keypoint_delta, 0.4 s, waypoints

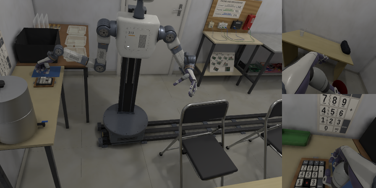R -631 910 1266, -5 89 -44, -99 0 12, 10, tips 17 29 106, 18 65 108, 7 43 74, -10 40 65, -21 40 58. L 339 680 951, -60 56 -57, -65 8 76, 96, tips 15 12 123, 21 -106 124, 4 -106 125, -13 -107 122, -28 -104 102. Base. Camera 955, 8 62 78, 99 -13 0

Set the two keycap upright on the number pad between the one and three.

R510496528427497506438497549t500500500i500499500m500500500r500500501l500500501 L500501500 B500500500
